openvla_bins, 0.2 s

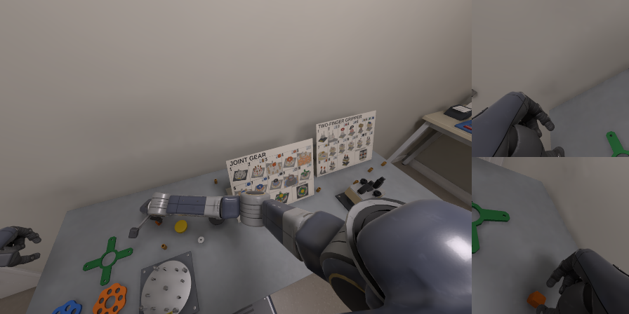R -348 268 685, -1 70 72, -88 -35 33, 15, tips 15 25 124, 15 68 125, 7 43 73, -10 40 66, -21 40 59. L -540 244 422, -9 58 81, 50 73 -47, 14, tips 15 -26 124, 15 -68 125, 7 -43 74, -10 -40 66, -22 -39 59. Base. Head -20 46. Camera 726, 0 -70 -72

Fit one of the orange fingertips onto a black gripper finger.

128 133 132 128 135 134 40 128 128 128 128 128 128 128 128 128 128 128 128 128 128 128 128 128 128 128 128 128 38 128 128 128 128 128 128 128 128 128 128 128 128 128 128 128 128 128 128 128 128
